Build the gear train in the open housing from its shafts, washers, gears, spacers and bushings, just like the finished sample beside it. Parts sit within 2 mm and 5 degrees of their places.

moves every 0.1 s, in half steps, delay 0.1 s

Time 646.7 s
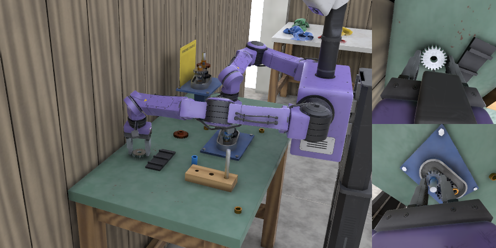C525 R546684630500600500438500578031e579626707 L461701612502599512599500483059e531636563

R501438502502492499500 L567410494512502498500
R501442507503484495507 L593408494516502497500
R490454526505474493500 L614416495519504495500
R479468548506468492500 L627422497521504494500e527450375
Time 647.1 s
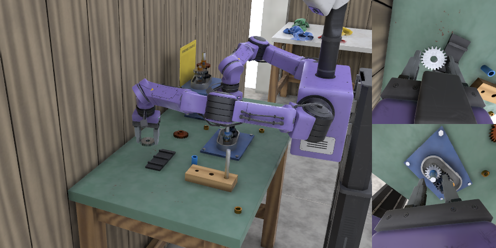C525 R545674630501600501434500575038e580621706 L471687611502598518598501483059e530626547

R467488573511462491500 L635432501521504494500e530464391
R461506591512458490500 L640438507518504493500e533474404
R455526603514456491500 L642448513516504495500
R454544612514454491500 L642454519510506497500
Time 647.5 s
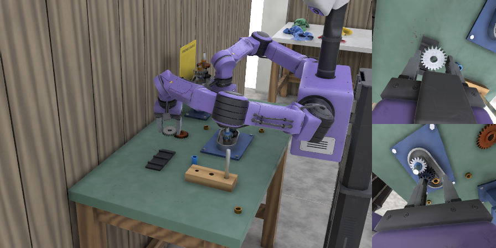C525 R540672642506600507420501559038e583616708 L493676612505596529598501481059e535618528

R454562615515454493500 L642466529503506497500
R457572615513456494500 L641474537494506499500
R461578607515460496500 L639486547487506500500e504460527
R466578597513466497500 L637494551481506502500
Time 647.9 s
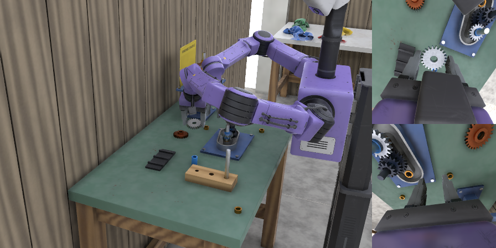C525 R533682660507598516407500537038e586616711 L515671616506595530598501478059e540613521

R473572581512470498500e505526516 L635504555477506503500
R478560565509476498500e503526513 L627512554478504505500
R486538540 L606518545480504504500
L580518535484502503500
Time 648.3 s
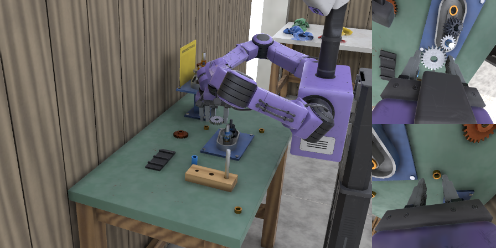C525 R528693673505597523402500521038e587620714 L537672625504598518597500475059e540605531

L549514522488502502500
L530510512
hold
hold
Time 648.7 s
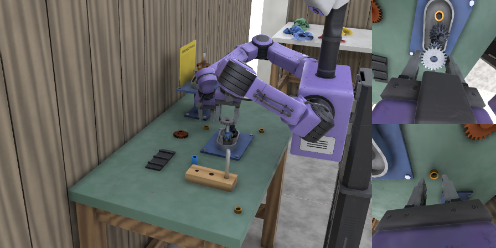C525 R527695675505597524402500520038e587621715 L545674629503599512597500474059e540600541

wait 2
R501508502 L500506500
R501518504 L501512502
R501530507500498500500 L500518500
R500538510 L500520500
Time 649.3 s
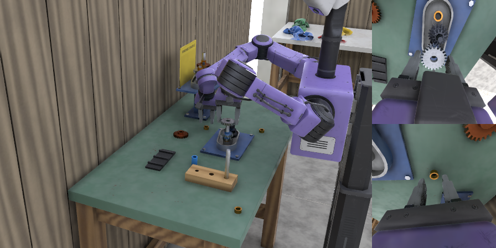C525 R527696675505597524402500520038e587621715 L546675629503599512597500474059e540600541

R500538510 L499526498
R502534509 L499528496
L499528496e491516502
R503510503 L500524497e493514501
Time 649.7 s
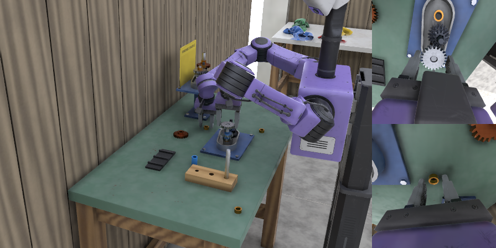C525 R527702676505597524402500519038e586624715 L546679629504599512597500474059e539602542

L500520500e494512505
L503516503e496508508
R500500500 L503510503
hold
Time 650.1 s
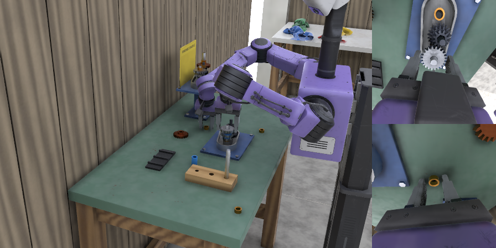C525 R528703677505597524402500519038e586625716 L546683629503599512597500474059e538604543

hold
hold
R500500500500500500481 L500500500498500501510
hold
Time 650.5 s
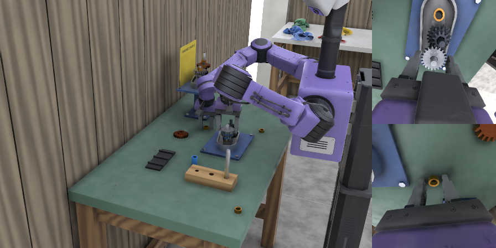C525 R528703677505597524402500519038e586625716 L546684629503599512597500474059e538604543

hold
hold
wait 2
R499484496 L500484500
R500468490 L500468500
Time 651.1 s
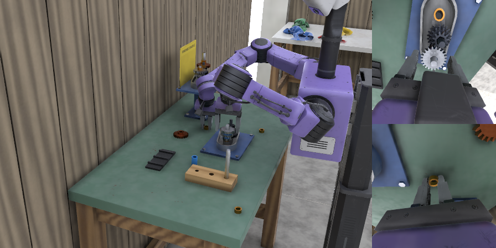C525 R528703677505597524402500519021e586625716 L546684629503599511597500474069e538604544

R499452480503502500500 L500448500
R502442470506502501500 L500440497502502499500
R504438463 L499440486502510499500e510488471
R505432462 L496446470502522499460e506500454
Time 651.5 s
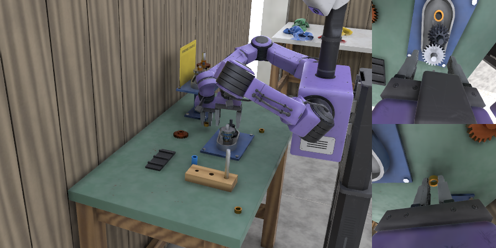C525 R528697674505597525402500520021e586622714 L546677630503599511597500474069e540601542

R507432461499502498500 L494454451504534499500e504514438
R513432459497502500500 L489462436504542499500e505522424
R519434454494502499500 L485468422506548498500e509530413
R524438447496500501500 L484474410503550497500e513536405
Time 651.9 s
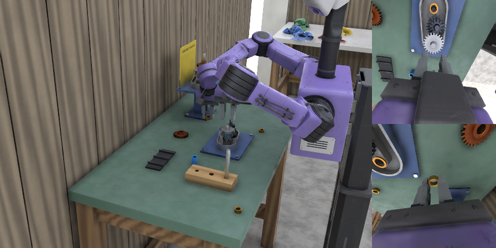C525 R529686668505597525402500521021e585616711 L545669623505599513591500460029e541602533

R529444438 L480476400505550496500e522542400
R534450428 L477480392503550495500e528546398
R538458420499498498500 L475484384503550495500e536548399
R541466415 L475486381503550495500e543548403
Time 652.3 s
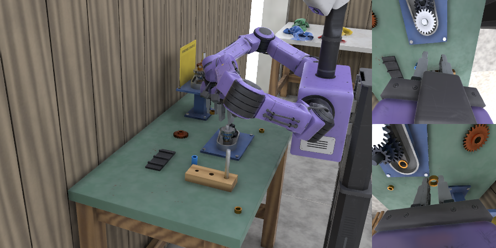C525 R533676659504597523402500521021e585611708 L542665608511598514577501436029e544608517

R542476412500498500500 L478488378502550496500e548550410
R542486412 L481492379502550496500
R539496414 L489496382501550494500
R534504421 L495502386501550494500
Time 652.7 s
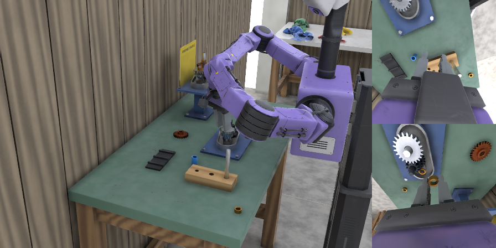C525 R540672644504597523402500519021e582609702 L538662588517598512556501417029e551617501

R529510435 L504510397501550494500
R522512451 L508516408499548496500
R516510469 L516524428497542497500
R509508482 L519528444499534498500
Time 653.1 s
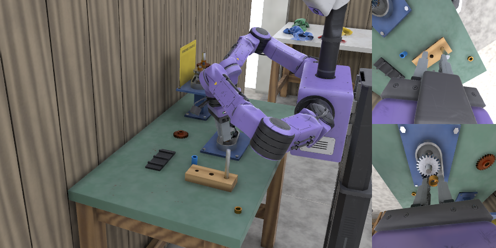C525 R545673633504597524402500519021e578609695 L538663571522597508531501405029e560624491

R504504492 L516522466499522498500
hold
hold
hold
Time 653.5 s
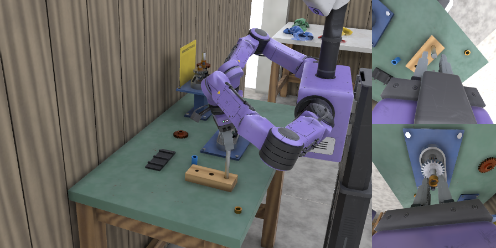C525 R546674630504597523402500520021e577610694 L540667563524597504515501401029e564628487

R501500502
hold
R500504500 L500504500
R500512500502500499500 L500514500
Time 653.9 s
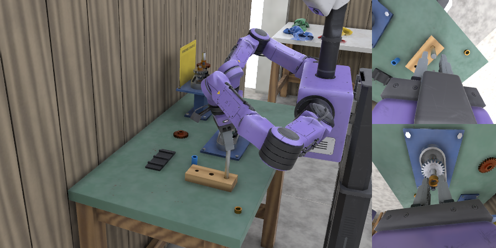C525 R546674630504597523402500520021e577610694 L540667563524597504515500401029e564628487

R500522500 L500526500
R500530500 L500536500
R500532500 L500540500
R500530500 L500538500
